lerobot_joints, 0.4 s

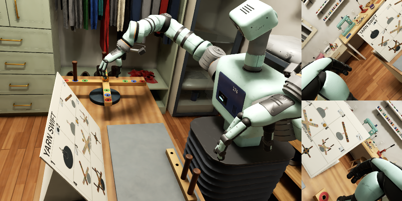R joints 108 75 -83 109 102 -74 71, 549 -192 220, 1 -1 -100, 98 22 1, 38, tips 13 14 105, 20 64 105, 5 65 106. L joints 72 126 -33 107 144 -92 44, 380 431 371, 0 0 -100, -100 0 0, 81, tips 13 10 103, 18 -89 104, 3 -90 105. Torso joints 219. Base. Camera 647 684 626, -27 -83 -50, -96 24 13
{"right_j1.pos": 108.0, "right_j2.pos": 75.5, "right_j3.pos": -82.9, "right_j4.pos": 108.9, "right_j5.pos": 102.1, "right_j6.pos": -73.9, "right_j7.pos": 70.6, "right_grip.pos": 47, "right_thumb_x.pos": 12.8, "right_thumb_y.pos": 13.9, "right_thumb_z.pos": 104.7, "right_index_x.pos": 19.8, "right_index_y.pos": 64.5, "right_index_z.pos": 105.5, "right_middle_x.pos": 5.0, "right_middle_y.pos": 64.7, "right_middle_z.pos": 105.7, "left_j1.pos": 71.7, "left_j2.pos": 125.6, "left_j3.pos": -32.9, "left_j4.pos": 107.1, "left_j5.pos": 143.7, "left_j6.pos": -92.4, "left_j7.pos": 44.3, "left_grip.pos": 100, "left_thumb_x.pos": 12.7, "left_thumb_y.pos": 10.3, "left_thumb_z.pos": 103.3, "left_index_x.pos": 17.8, "left_index_y.pos": -89.0, "left_index_z.pos": 104.3, "left_middle_x.pos": 3.5, "left_middle_y.pos": -89.5, "left_middle_z.pos": 105.2, "t1.pos": 218.7, "forward.pos": 0.0, "left.pos": 0.0, "turn_left.pos": 0.0}

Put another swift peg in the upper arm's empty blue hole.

{"right_j1.pos": 110.8, "right_j2.pos": 67.6, "right_j3.pos": -83.9, "right_j4.pos": 117.0, "right_j5.pos": 98.8, "right_j6.pos": -73.9, "right_j7.pos": 81.1, "right_grip.pos": 47, "right_thumb_x.pos": 12.9, "right_thumb_y.pos": 13.7, "right_thumb_z.pos": 104.7, "right_index_x.pos": 19.5, "right_index_y.pos": 64.1, "right_index_z.pos": 105.5, "right_middle_x.pos": 5.0, "right_middle_y.pos": 64.8, "right_middle_z.pos": 105.6, "left_j1.pos": 71.7, "left_j2.pos": 125.6, "left_j3.pos": -33.4, "left_j4.pos": 107.4, "left_j5.pos": 143.4, "left_j6.pos": -91.8, "left_j7.pos": 44.1, "left_grip.pos": 100, "left_thumb_x.pos": 12.7, "left_thumb_y.pos": 10.3, "left_thumb_z.pos": 103.3, "left_index_x.pos": 17.8, "left_index_y.pos": -89.0, "left_index_z.pos": 104.3, "left_middle_x.pos": 3.5, "left_middle_y.pos": -89.5, "left_middle_z.pos": 105.2, "t1.pos": 220.5, "forward.pos": 0.0, "left.pos": 0.0, "turn_left.pos": 0.0}
